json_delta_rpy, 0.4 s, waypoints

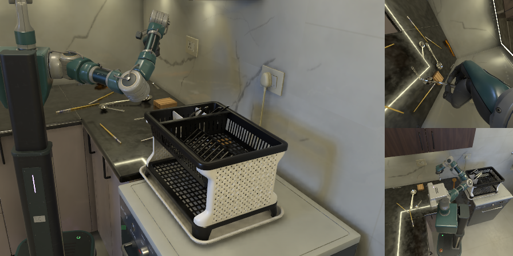R 159 -529 370, 22 -29 -93, 87 48 6, 0, tips 18 35 107, 19 54 109, 7 44 65, -10 42 58, -21 41 53. Base. Camera -1511 -360 761, 89 -19 -41, -19 -98 4

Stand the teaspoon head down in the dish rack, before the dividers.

{"arm": {"position": {"x": 0.4, "y": 0.1, "z": 0.0}, "thumb": {"thumb_x": 0.9, "thumb_y": 5.2, "thumb_z": -2.4}, "index": {"index_x": 0.7, "index_y": -4.7, "index_z": -2.5}, "middle": {"middle_x": -0.1, "middle_y": 0.0, "middle_z": 0.5}, "ring": {"ring_x": -0.1, "ring_y": 0.2, "ring_z": 0.2}, "little": {"little_x": 0.4, "little_y": 0.0, "little_z": -0.1}}, "base": {"forward": -0.8, "left": 3.6, "turn_left": -14.6}}
